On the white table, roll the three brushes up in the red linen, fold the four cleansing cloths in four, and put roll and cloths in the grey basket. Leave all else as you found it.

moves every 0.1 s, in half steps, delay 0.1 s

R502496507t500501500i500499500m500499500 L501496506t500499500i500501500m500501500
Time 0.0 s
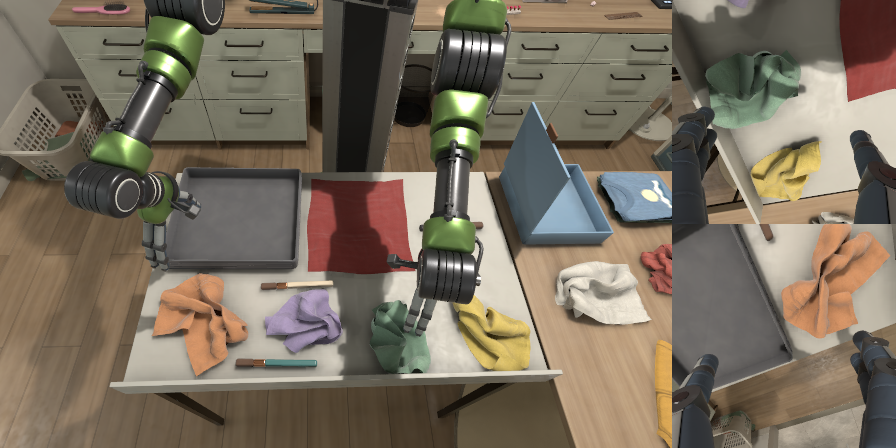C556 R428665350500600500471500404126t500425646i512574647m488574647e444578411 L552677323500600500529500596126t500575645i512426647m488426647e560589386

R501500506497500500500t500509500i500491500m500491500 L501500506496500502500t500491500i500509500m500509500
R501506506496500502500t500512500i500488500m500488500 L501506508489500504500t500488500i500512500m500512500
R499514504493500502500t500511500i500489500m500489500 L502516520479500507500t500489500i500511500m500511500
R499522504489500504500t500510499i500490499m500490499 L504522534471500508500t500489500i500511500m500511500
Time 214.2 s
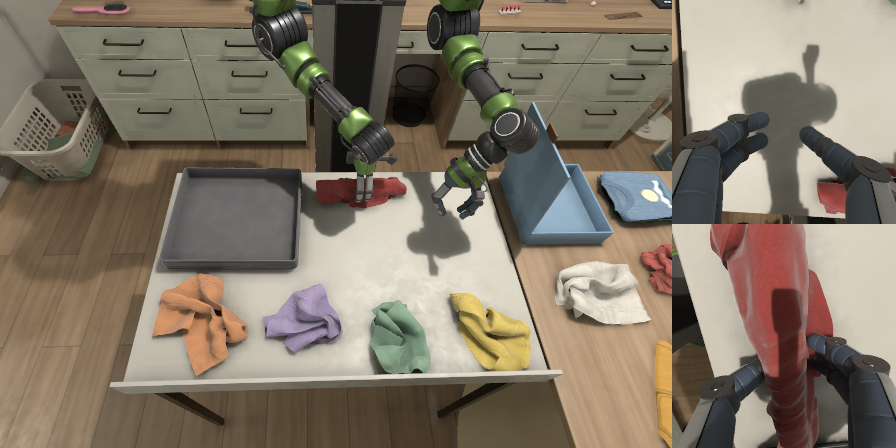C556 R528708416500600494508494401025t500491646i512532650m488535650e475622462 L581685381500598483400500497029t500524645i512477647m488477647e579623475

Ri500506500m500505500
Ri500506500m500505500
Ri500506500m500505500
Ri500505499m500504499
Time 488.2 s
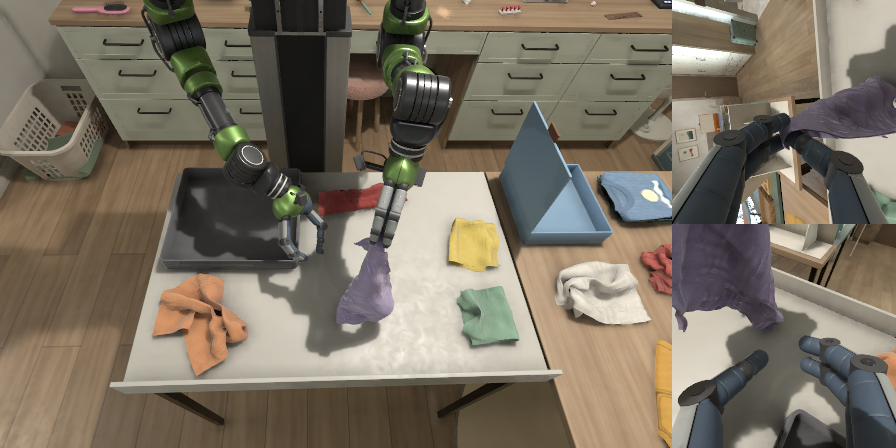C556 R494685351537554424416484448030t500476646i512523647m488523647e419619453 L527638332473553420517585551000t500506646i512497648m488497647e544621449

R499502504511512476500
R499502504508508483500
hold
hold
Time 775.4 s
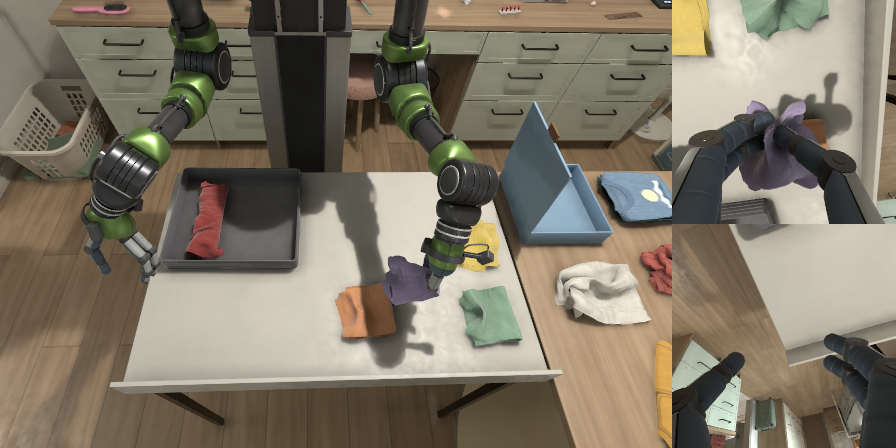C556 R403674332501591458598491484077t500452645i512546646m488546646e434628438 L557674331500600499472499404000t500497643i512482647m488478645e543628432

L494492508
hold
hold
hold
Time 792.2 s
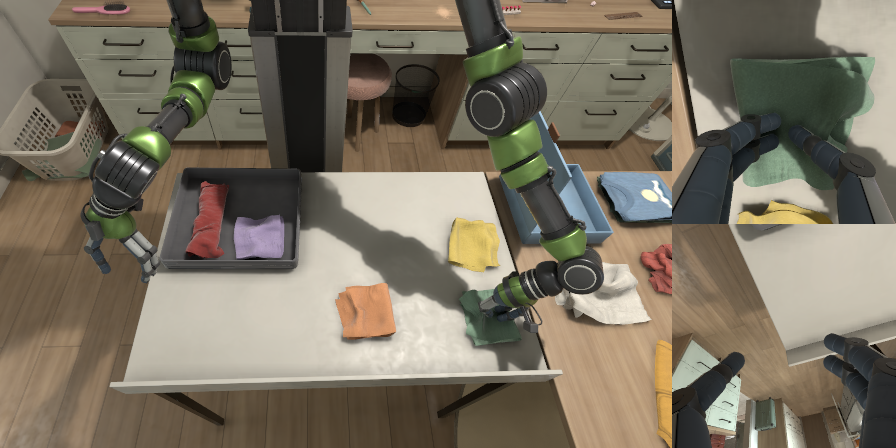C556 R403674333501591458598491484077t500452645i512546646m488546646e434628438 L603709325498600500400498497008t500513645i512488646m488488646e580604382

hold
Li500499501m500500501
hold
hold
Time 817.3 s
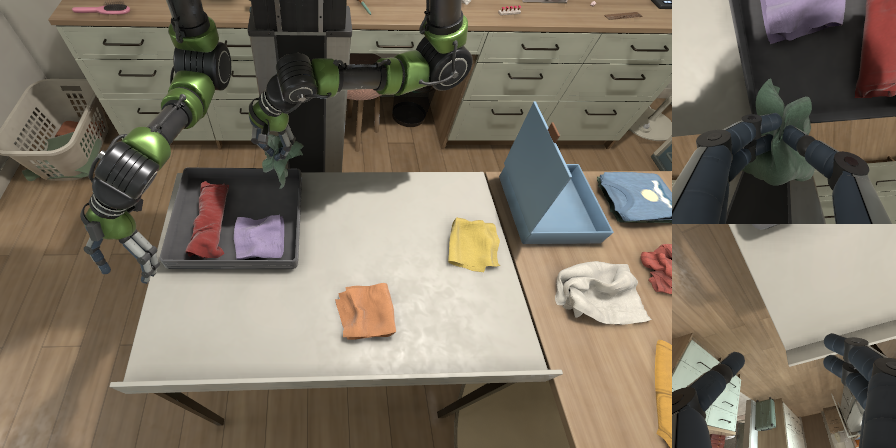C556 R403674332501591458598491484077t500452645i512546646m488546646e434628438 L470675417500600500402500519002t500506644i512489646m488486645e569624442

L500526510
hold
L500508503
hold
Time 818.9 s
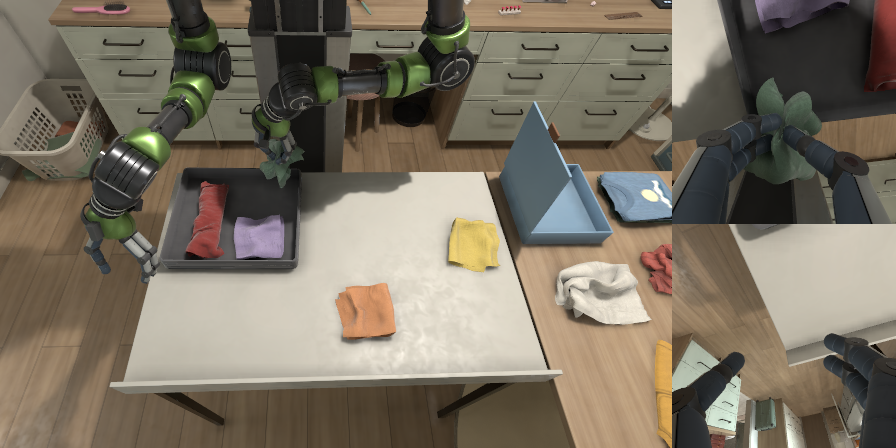C556 R403674332501591458598491484077t500452645i512546646m488546646e434628438 L470682419500600500402500522002t500506644i512489646m488486645e569624442

L472520458500494500500
L472514452500492500500
L470512451500492500500
L470514451500490500500
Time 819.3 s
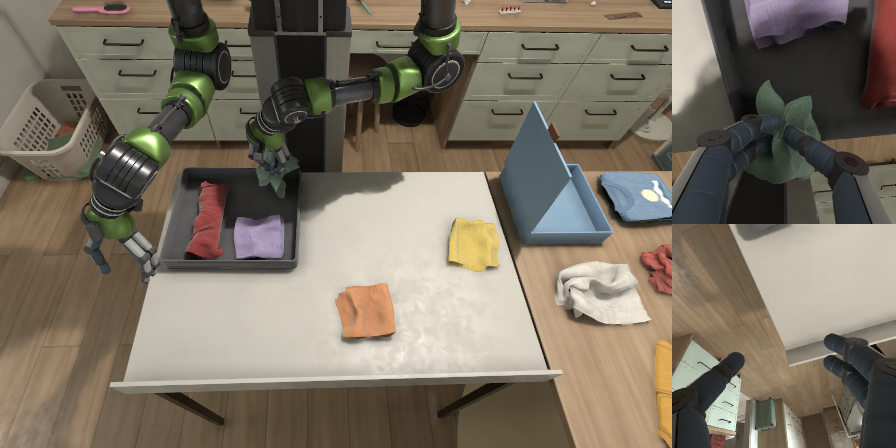C556 R403674332501591458598491484077t500452645i512546646m488546646e434628438 L465686412500600501402500518002t500506644i512489646m488486645e561626441

L469514452500488500500
L469516452498486499500
L472518452498484499500
L475518452497484500500
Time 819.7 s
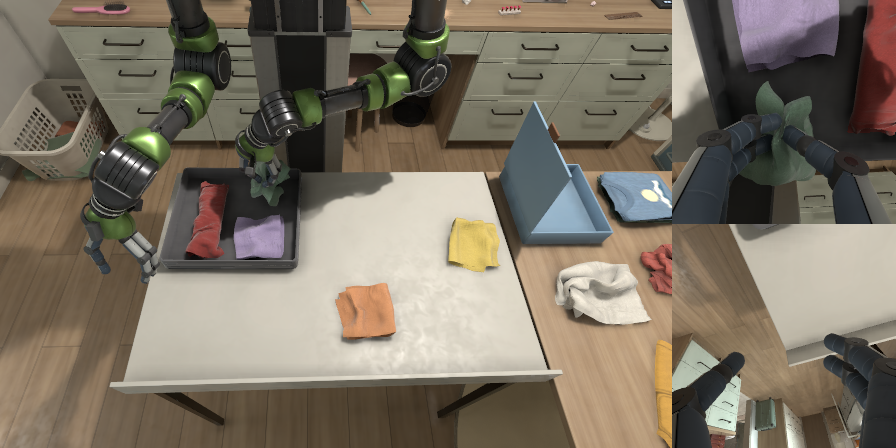C556 R403674332501591458598491484077t500452645i512546646m488546646e434628438 L460689404500600501401500512002t500506644i512489646m488486645e554628439

L477522451499484502500
L482528458499484502500
L489534468500484500500
L502536488500488500500
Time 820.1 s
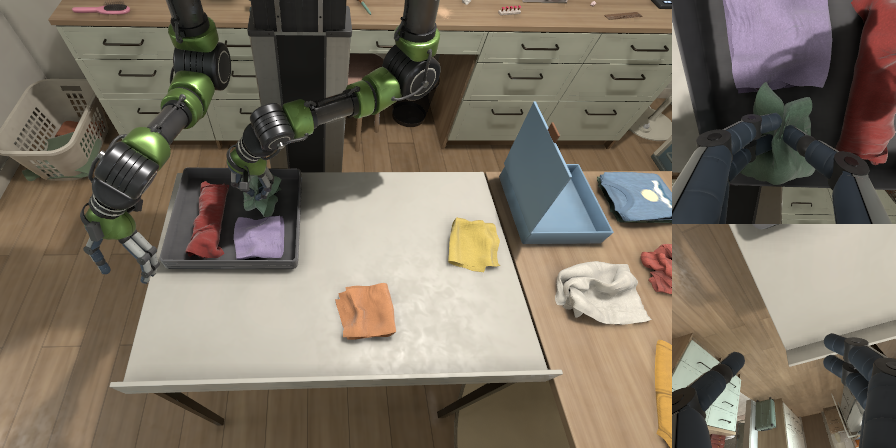C556 R403674332501591458598491484077t500452645i512546646m488546646e434628438 L456693396500600501400500502002t500506644i512489646m488486645e549628437

L511534506500492500500
L515528517
L512520520499498502500
L509510515
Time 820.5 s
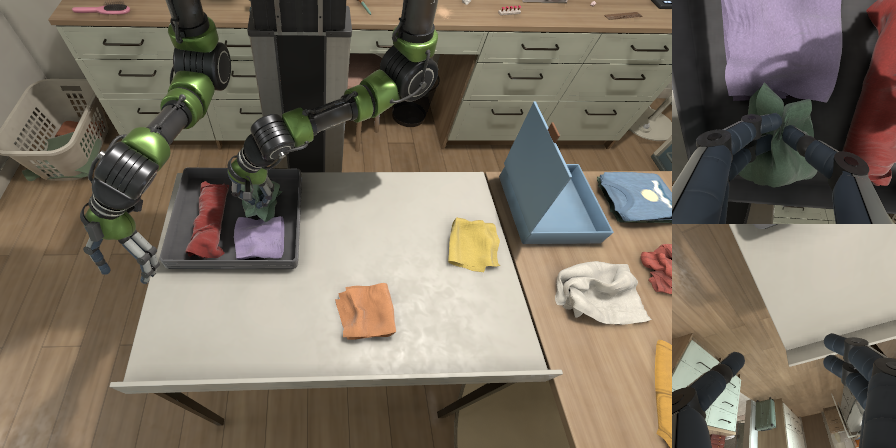C556 R403674332502591458598491484077t500452645i512546646m488546646e434628438 L457698395500600501400500498002t500506644i512489646m488486645e549628437

hold
hold
hold
L502504504
L502508507
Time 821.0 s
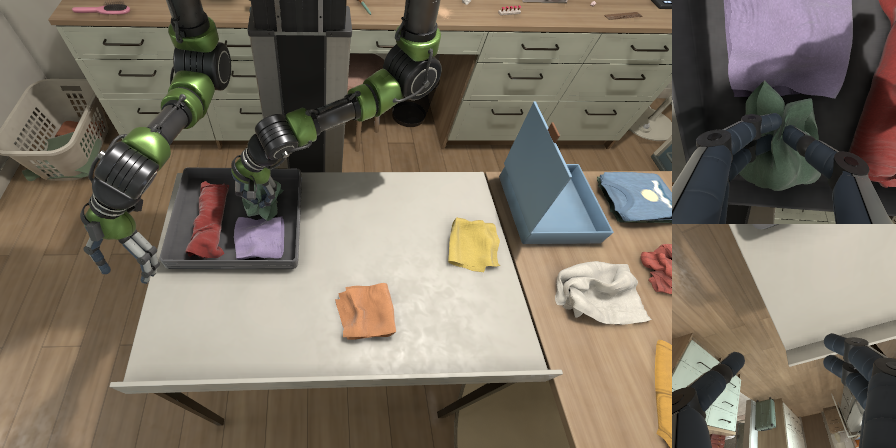C556 R403674332501591458598491484077t500452645i512546646m488546646e434628438 L458699397500600500400500497002t500506644i512489646m488486645e551628438

L504516508498500499500
L504520508
L504524508
L502524507
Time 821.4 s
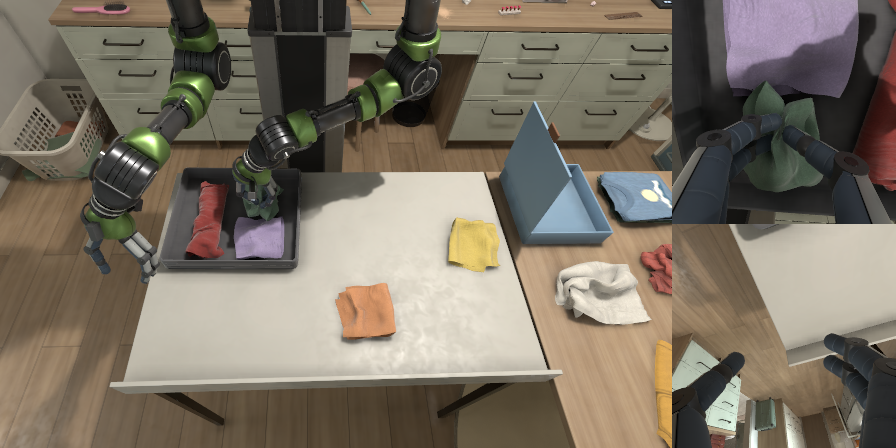C556 R403674332501591458598491484077t500452645i512546646m488546646e434628438 L459702398500600500400500497002t500506644i512489646m488486645e551628438

L503524505
L502522504
L503518502
L503516502
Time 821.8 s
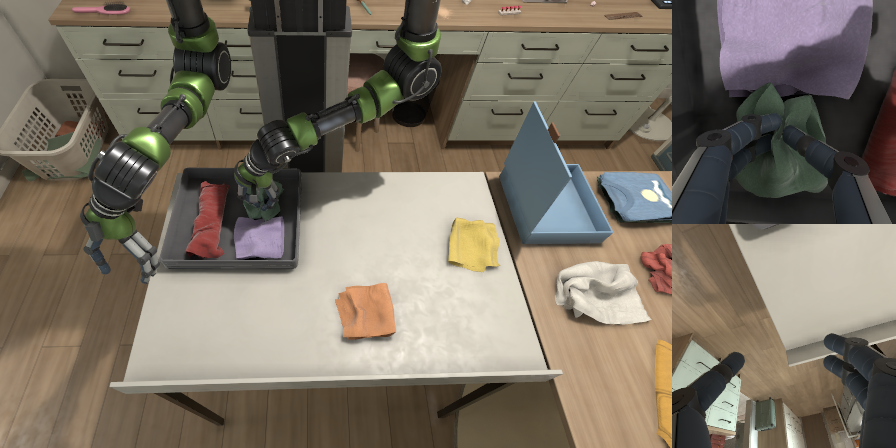C556 R403674332501591458598491484077t500452645i512546646m488546646e434628438 L459705399500600500400500497002t500506643i512489646m488486645e551628437

hold
L502508501
hold
hold
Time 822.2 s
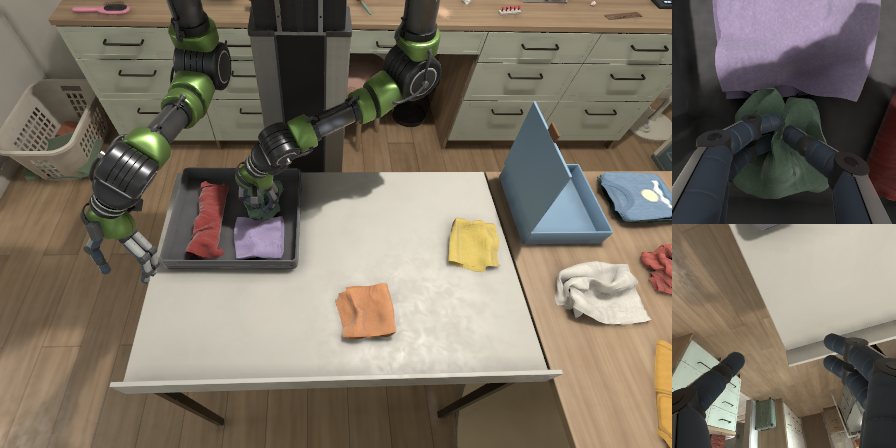C556 R403674332501591458598491484077t500452645i512546646m488546646e434628438 L459707399500600500400500497002t500506643i512489646m488486645e551628437

L502506501
L502510501
hold
L504504501
hold
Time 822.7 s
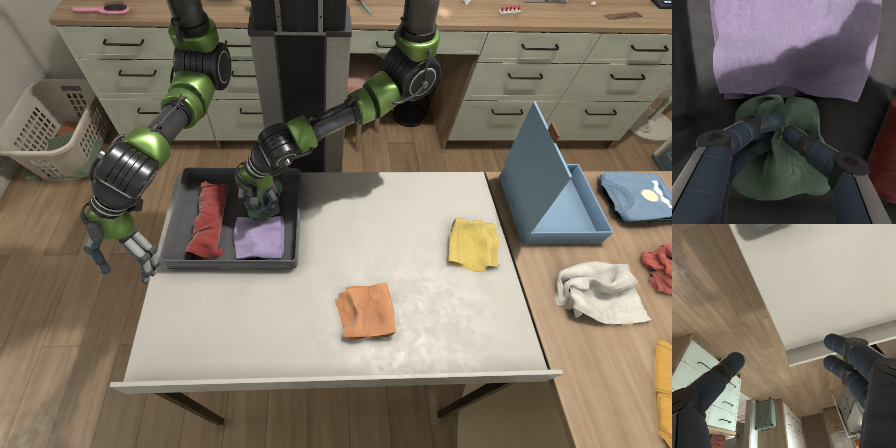C556 R403674332501591458598491484077t500452645i512546646m488546646e434628438 L459707399500600500400500497002t500506643i512490645m488485645e550628437

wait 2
Lt500488494i500511496m500508497
Lt500498498i500502499m500501499
Lt500518502i500485501m500487501
Lt500530502i500478501m500477501
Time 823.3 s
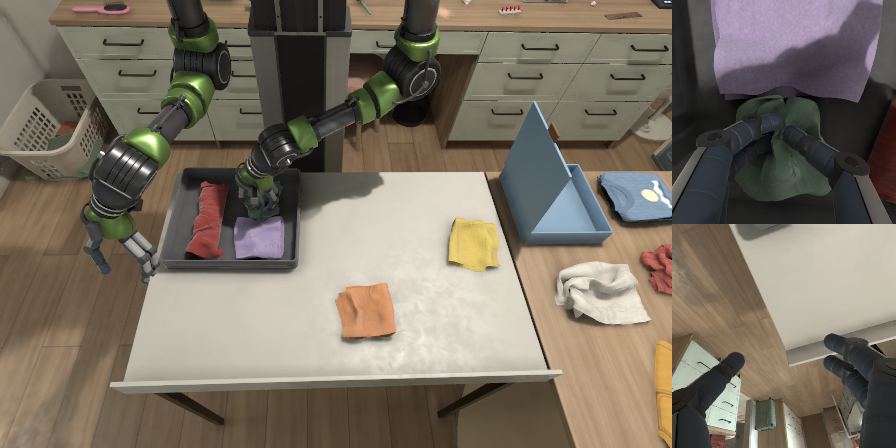C556 R403674332501591458598491484077t500452645i512546646m488546646e434628438 L459707399500600500400500497003t500507643i512489645m488485645e550628437

Lt500529502i500475501m500476501
Lt500527500i500474500m500479501
Lt500520498i500479499m500484500
Lt500508499i500484499m500488500
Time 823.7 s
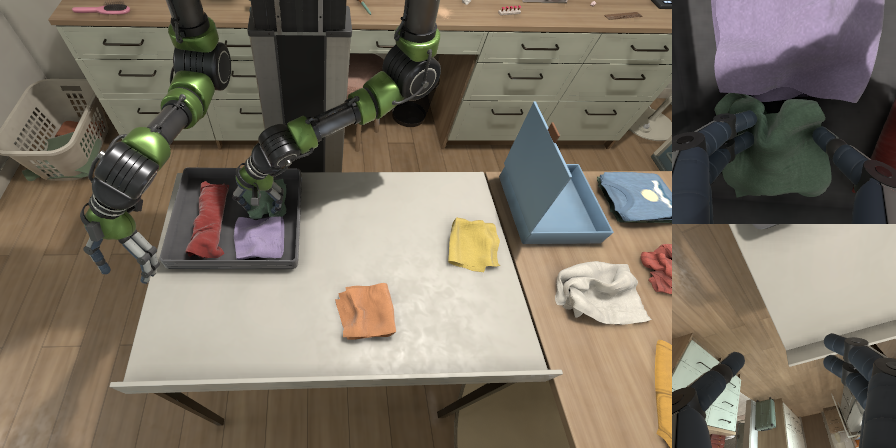C556 R403674332501591458598491484077t500452645i512546646m488546646e434628438 L459707399500600500400500497062t500541646i512462646m488461646e550628437

Lt500499500i500495500m500496500
Lt500489500i500509500m500507500
Lt500484499i500517500m500515499
L500502503t500497501i500506501m500505501
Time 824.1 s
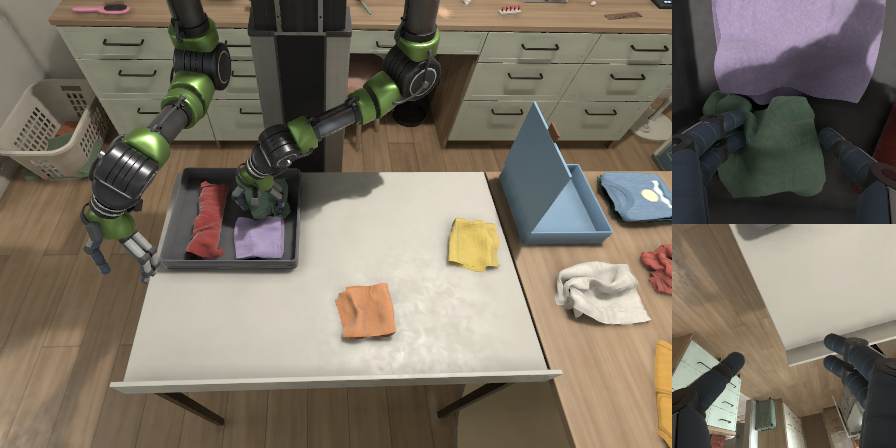C556 R403674332501591458598491484077t500452645i512546646m488546646e434628438 L459708399501600500400501497060t500538645i512460646m488461646e550628437

Lt500495500i500503500m500504500
L499502502t500490499i500506500m500507500
Lt500490498m500507499
L502502501t500494500i500505500m500505500
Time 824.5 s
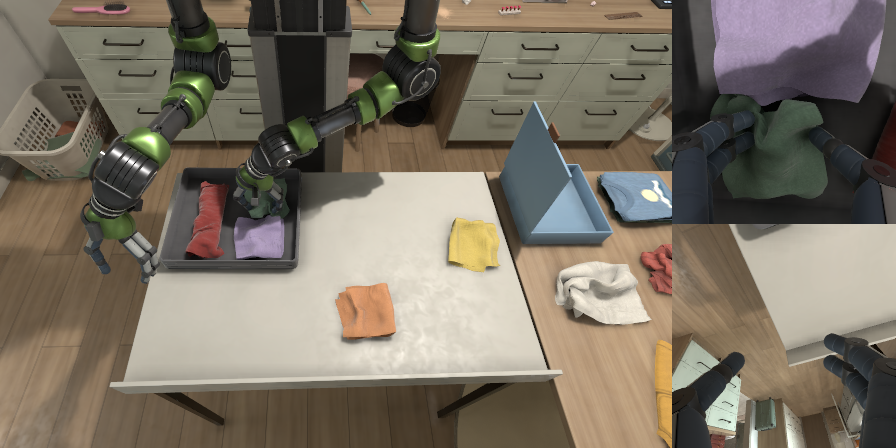C556 R403674332501591458598491484077t500452645i512546646m488546646e434628438 L459708399501600500400501497047t500530644i512465646m488466646e550628437

L502502501i500503500m500503500
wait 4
Lt500501500
hold
hold
hold
Li500500501
Lm500500501
hold
hold
L502500501
hold
hold
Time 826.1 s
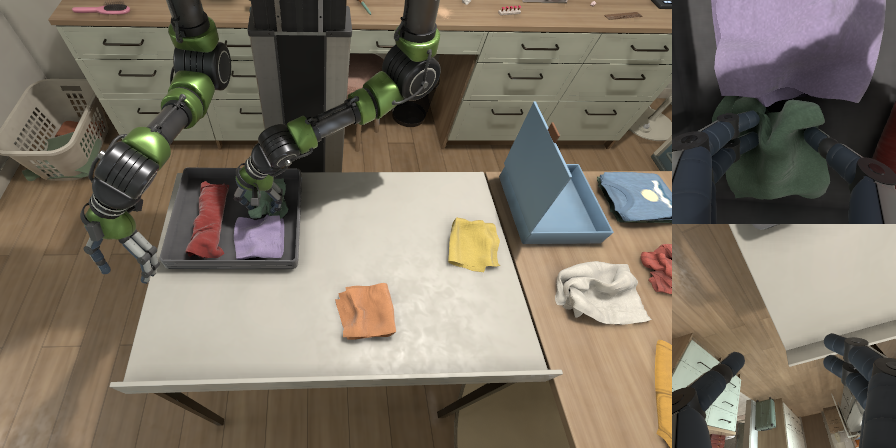C556 R403674332501591458598491484077t500452645i512546646m488546646e434628438 L459708399501600500400501497043t500528645i512468647m488469647e550628437

Lm500501500
L502500501500500500500
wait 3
Lt500501501
Lt500504501i500497500m500497500
Lt500510501i500493500m500492500
Lt500513500i500490500m500489500
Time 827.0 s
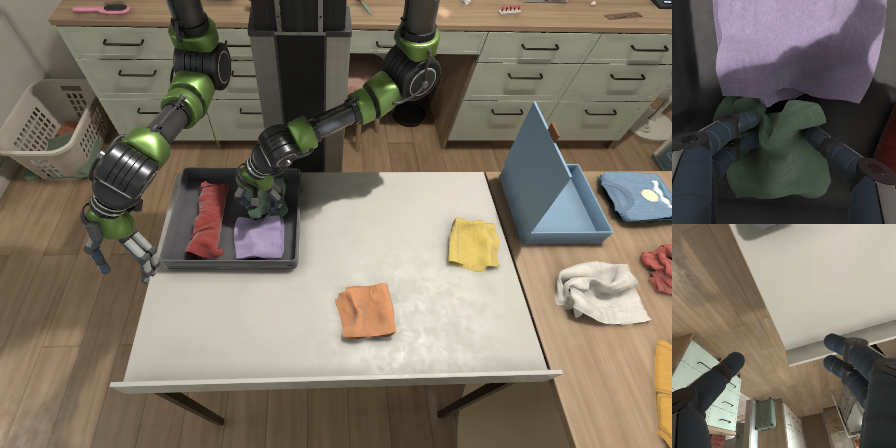C556 R403674332501591458598491484077t500452645i512546646m488546646e434628438 L459708398501600500400501497048t500532646i512467647m488468647e550628437

Lt500511500i500491500m500490500
Li500492500m500491500
Li500494499m500493500
hold
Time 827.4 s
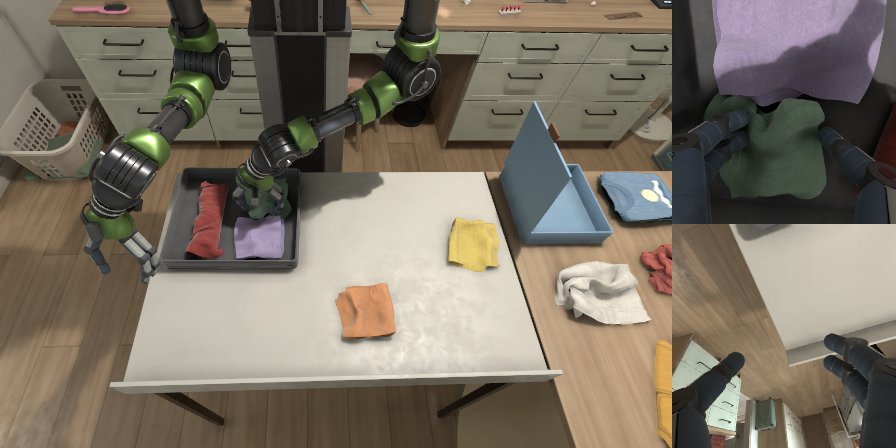C556 R403674332501591458598491484077t500452645i512546646m488546646e434628438 L459708398501600500400501497067t500542646i512458647m488458646e550628437

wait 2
Lt500499500m500499500
Lt500495499i500504500m500504500
Lt500500499i500501501m500501500
Lt500497499i500504500m500504500
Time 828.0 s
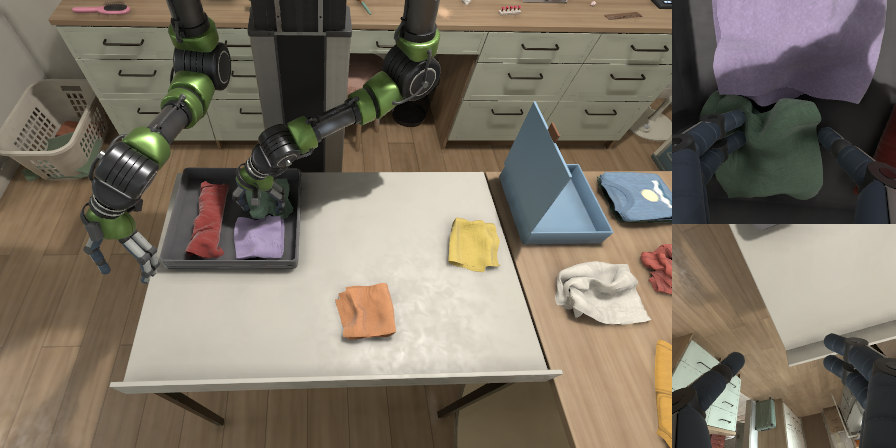C556 R403674332501591458598491484077t500452645i512546646m488546646e434628438 L459708398501600500400501497069t500542646i512455646m488456646e550628437

Lt500496500i500505500m500505500
Lt500496500i500504500m500504500
Li500503500
Li500503500m500502500
Li500502500
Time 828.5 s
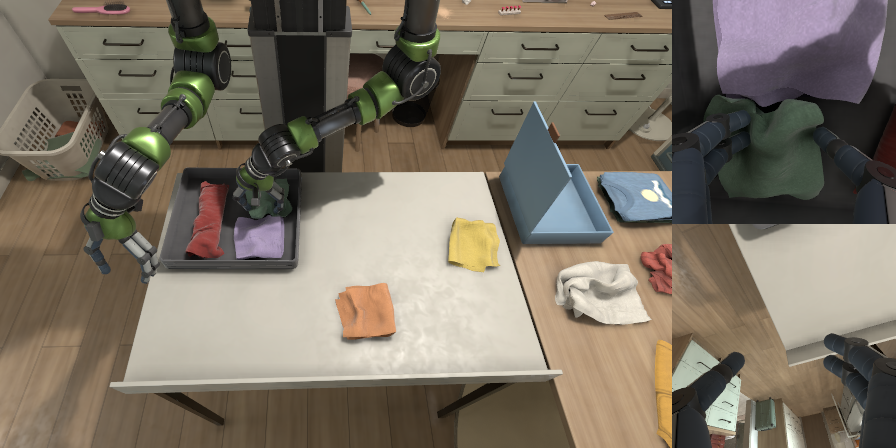C556 R403674332501591458598491484077t500452645i512546646m488546646e434628438 L460708398501600500400501497059t500537645i512461646m488461646e550628437

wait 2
L500496503
L499490502
L500480503500500503500
L502470501
L506464499t500506500i500497500m500497500
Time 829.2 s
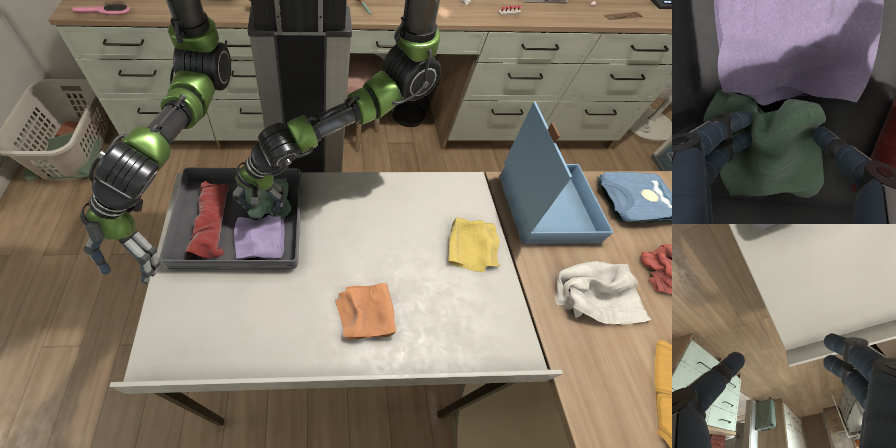C556 R403674332501591458598491484077t500452645i512546646m488546646e434628438 L459706399500600500400500497058t500537645i512462646m488462646e551628438

L511466496m500496500
L514474496
L515482494i500498500
L512490497
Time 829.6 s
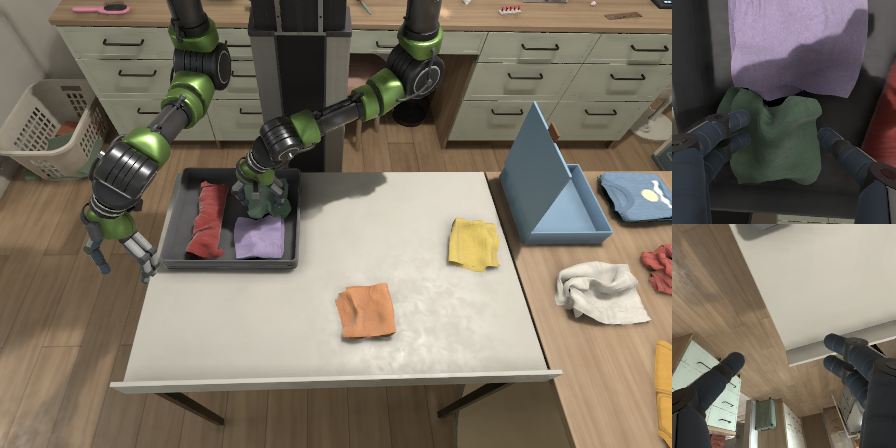C556 R403674332501591458598491484077t500452645i512546646m488546646e434628438 L461701398499600500400499497066t500542645i512459646m488459646e553628439

hold
hold
hold
L502500497t500495500i500505500m500505500
L506502492
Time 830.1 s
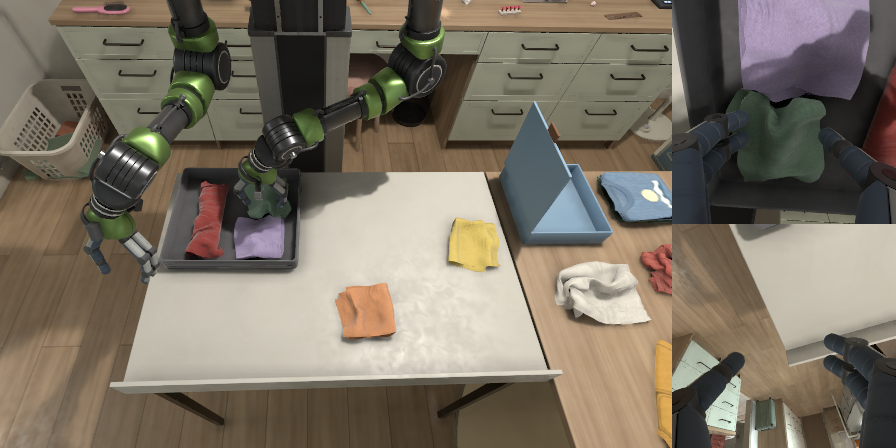C556 R403674332501591458598491484077t500452645i512546646m488546646e434628438 L462700397500600500400500497067t500543645i512458646m488458646e554628439

L507510488t500495500i500505500m500505500
L507518488t500495500i500505500m500505500
L505524491499498502500t500499500i500501500m500501500
L504524495t500495500i500504500m500504500
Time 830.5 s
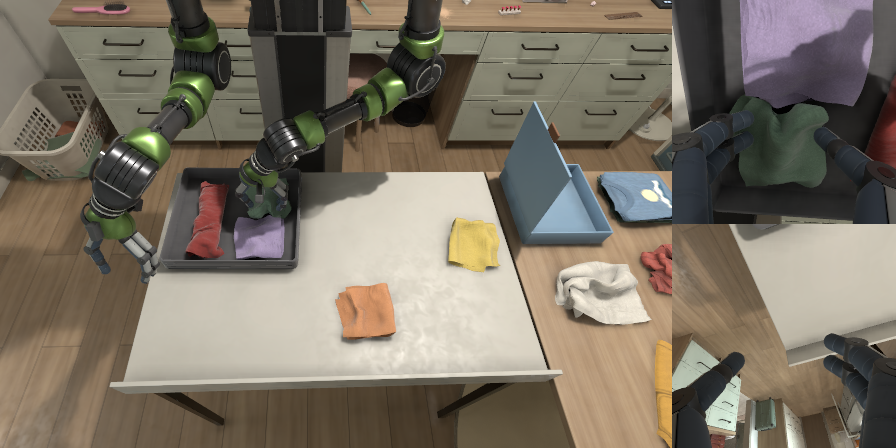C556 R403674332501591458598491484077t500452645i512546646m488546646e434628438 L463701396500600500400500497057t500537645i512463646m488463646e553628440

L503522500t500498500
L502516501t500495500i500504500m500504500
Lt500500501i500500501m500501500
L500504503i500500501
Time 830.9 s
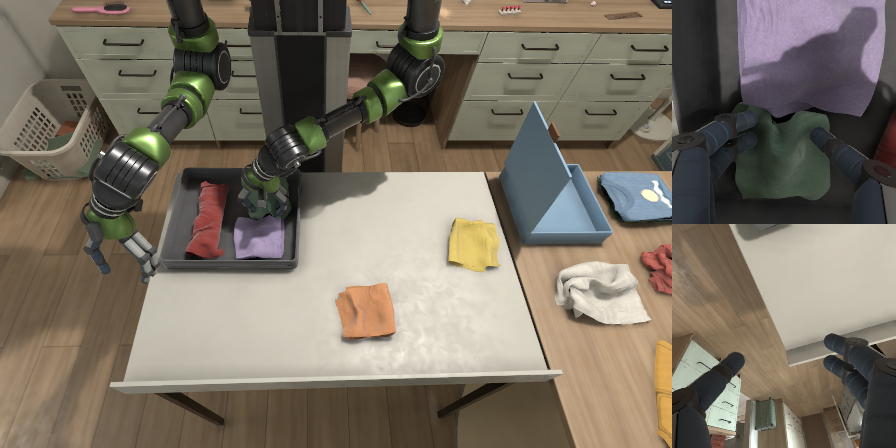C556 R403674332501591458598491484077t500452645i512546646m488546646e434628438 L463705395499600500400499497050t500534645i512467646m488467647e553628439

Lt500501500i500499500
Li500501500
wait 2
L500502503
L500508503501502498500
L500514503
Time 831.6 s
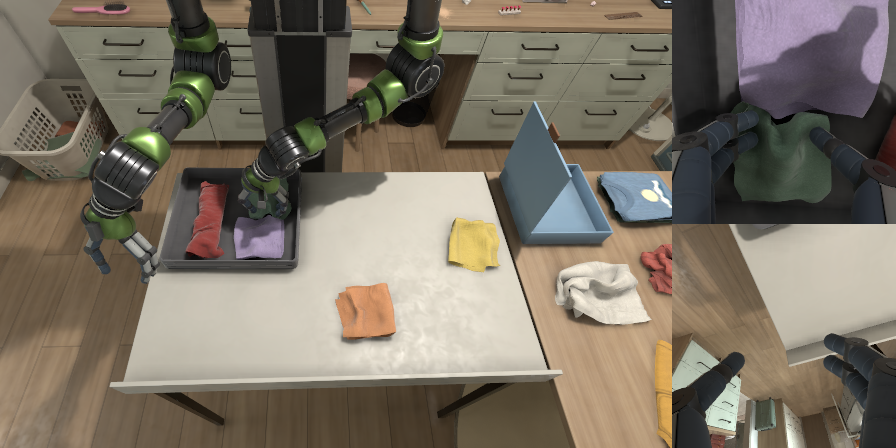C556 R403674332501591458598491484077t500452645i512546646m488546646e434628438 L463706395499600500400499497050t500534645i512467647m488467647e552628439

L502518501
L502518501
hold
L502504501498500499500
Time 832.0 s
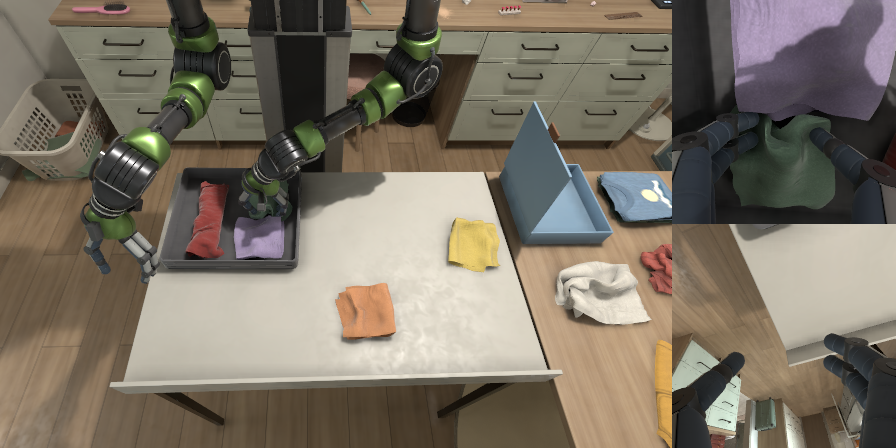C556 R403674332501591458598491484077t500452645i512546646m488546646e434628438 L463708395500600500400500497049t500534645i512467647m488467646e551628439

L502502501i500499500
hold
hold
hold
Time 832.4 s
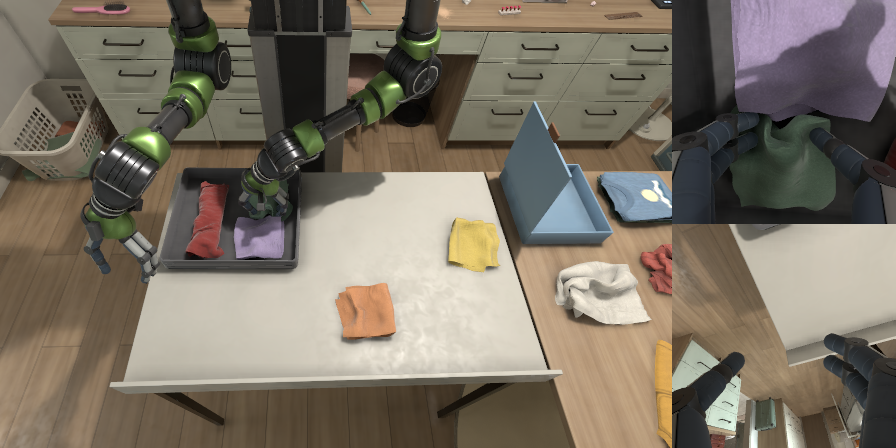C556 R403674332501591458598491484077t500452645i512546646m488546646e434628438 L463708395501600500400501497049t500534645i512467647m488467646e551628438

Lt500510501i500490500m500490501
Lt500518500i500481499m500482500
Lt500519500i500480499m500480500
Lt500509500i500484499m500482500
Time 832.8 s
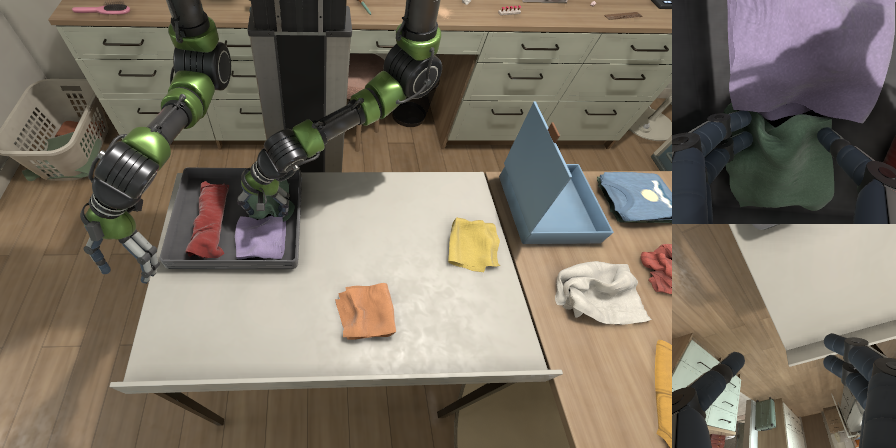C556 R403674332501591458598491484077t500452645i512546646m488546646e434628438 L463708395501600500400501497077t500549646i512453646m488456646e551628438

Lt500501500i500492500m500487500
Lt500499500i500501501m500496500
Lt500493500i500510501m500509500
Lt500486499i500516500m500518499
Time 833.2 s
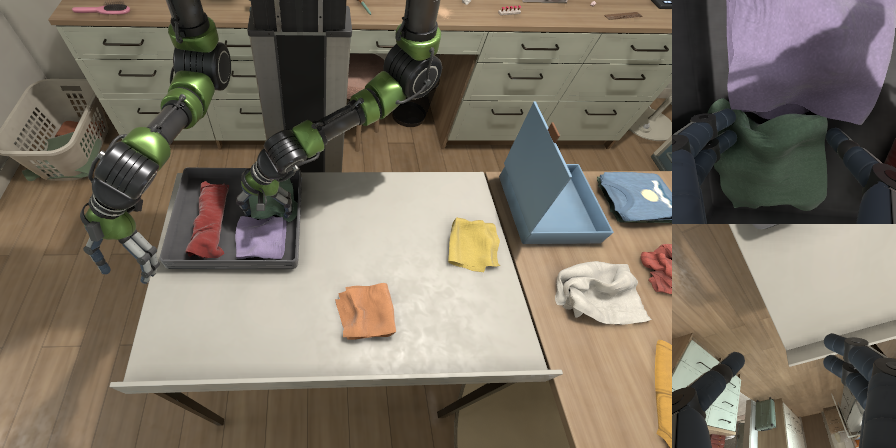C556 R403674332501591458598491484077t500452645i512546646m488546646e434628438 L463708395501600500400501497085t500550646i512448647m488447646e551628438

L500502503t500482499i500518500m500520500
Lt500486498i500514499m500517499
Lt500490498i500512499m500512499
Lt500495499i500509499m500510499
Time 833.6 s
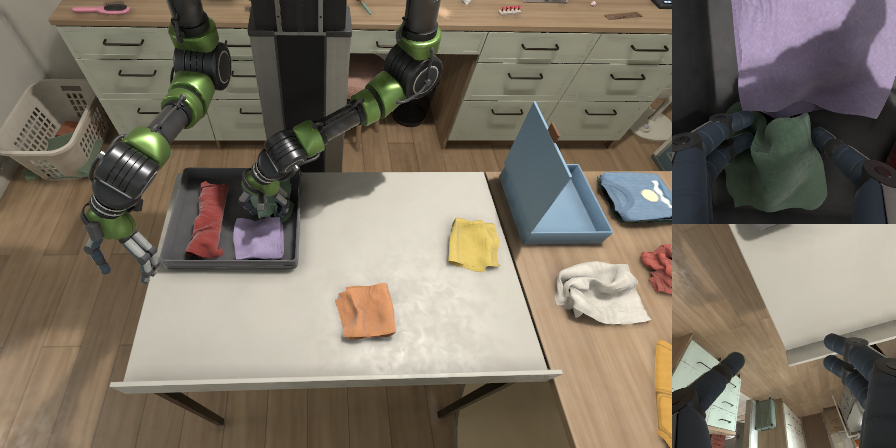C556 R403674332501591458598491484077t500452645i512546646m488546646e434628438 L463708395501600500400501497051t500533644i512464646m488465646e551628438

Lt500498500i500506500m500506500
L497502500t500500501m500504501
L496502502
L492502501
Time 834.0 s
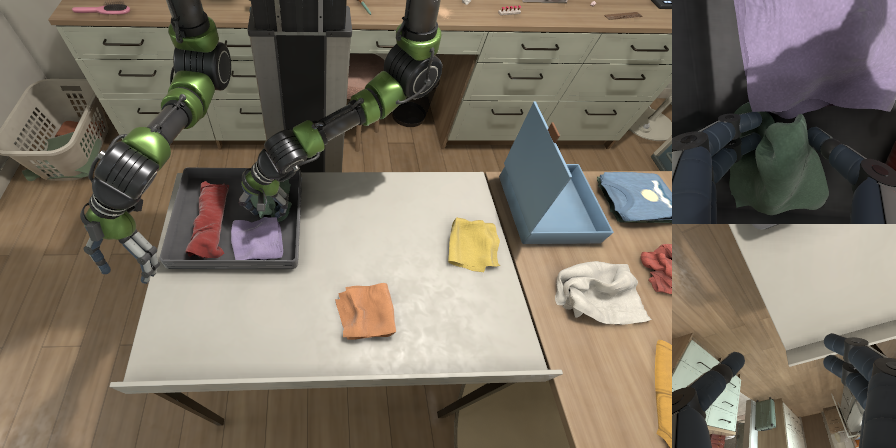C556 R403674332501591458598491484077t500452645i512546646m488546646e434628438 L463708395501600500400501497042t500530644i512471646m488471646e551628438

L492502501t500501501i500500501
L490502500
L492502501
L492502501
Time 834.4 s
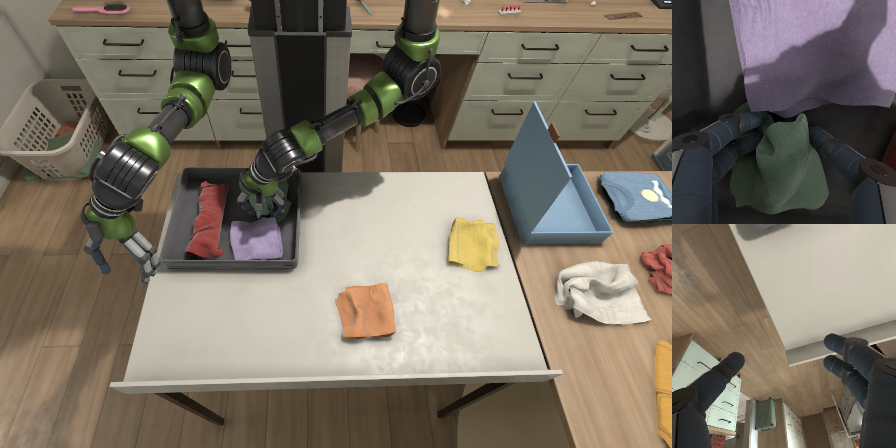C556 R403674332501591458598491484077t500452645i512546646m488546646e434628438 L462708395501600500400501497044t500532645i512470646m488471646e550628438

L492502501m500501500
hold
L496502502
hold
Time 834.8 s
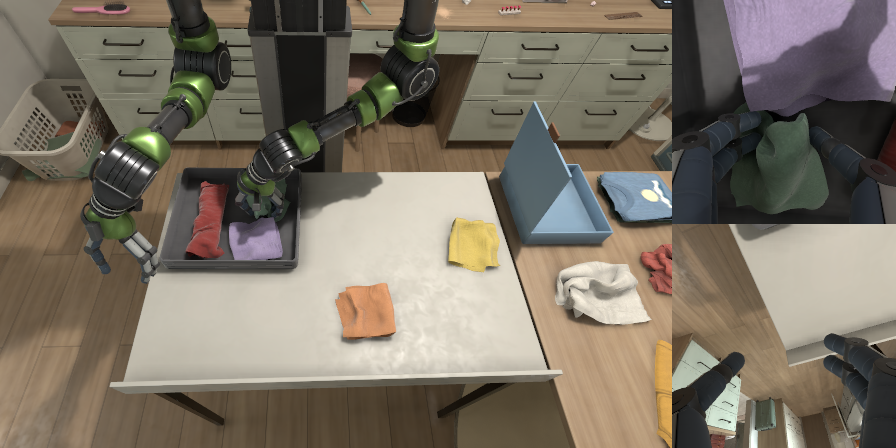C556 R403674332501591458598491484077t500452645i512546646m488546646e434628438 L460708395501600500400501497044t500532645i512470647m488471646e549628437

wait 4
L502496501t500501500
L502492501
L502484501
L504476501
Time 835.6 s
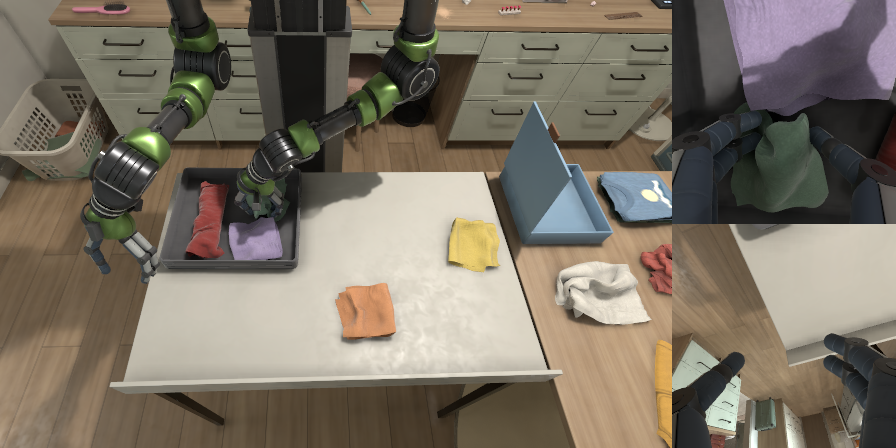C556 R403674332501591458598491484077t500452645i512546646m488546646e434628438 L460707395501600500400501497044t500532645i512470647m488472646e550628437

L506472502
L505470504
L503470505
L502470507
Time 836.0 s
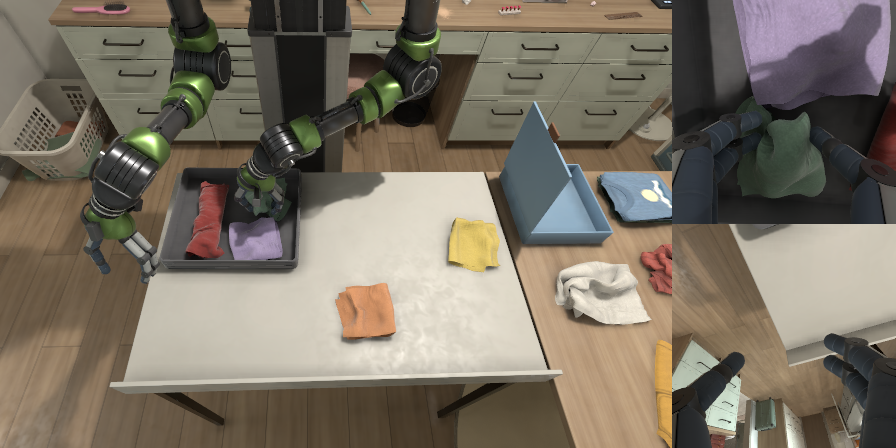C556 R403674332501591458598491484077t500452645i512546646m488546646e434628438 L461703395500600500400500497044t500532645i512471647m488472646e551628438

L503472510502500501500
L501476508t500502500i500496500m500494500
L502482507t500511500i500487500m500486500
L501486506t500515500i500483500m500482500
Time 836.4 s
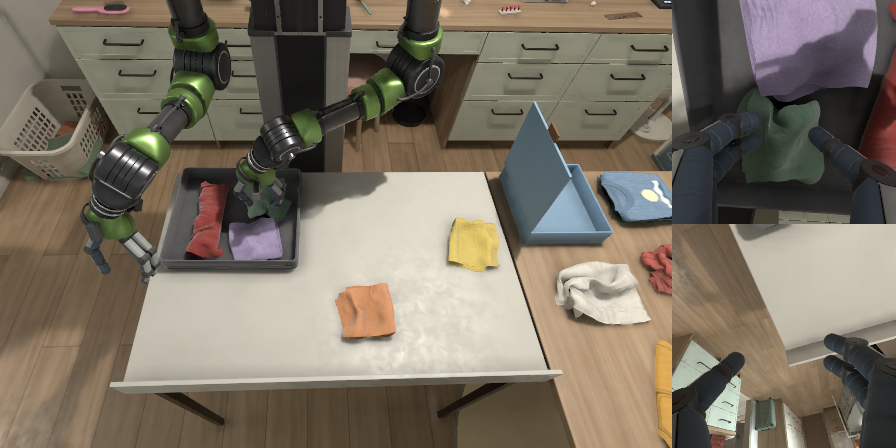C556 R403674332501591458598491484077t500452645i512546646m488546646e434628438 L461698396500600500400500497051t500535645i512467647m488467646e553628439

Lt500513500
Lm500492500
hold
hold
